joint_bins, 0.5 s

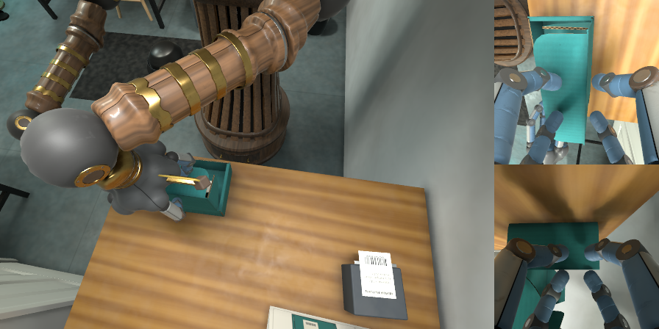R joints 19 19 -10 64 59 -95 -146, 659 -135 873, 0 83 -56, -70 39 59, 38, tips 0 -28 179, 28 0 179, 0 29 179, -28 -1 179. L joints 9 55 -57 62 52 -102 -93, 756 14 1032, -16 -6 -99, 67 72 -15, 64, tips 0 42 178, 41 0 178, 0 -42 179, -42 0 179. Torso joints 553. Base. Camera 881 234 1531, -38 -10 -92, -17 98 -4

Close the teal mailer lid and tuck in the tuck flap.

128 128 128 128 128 128 128 29 128 128 128 128 128 128 128 128 128 128 128 128 161 86 103 201 86 138 151 84 128 128 128 129 128 128 128 128 128 128 128 128 128 128 128 128
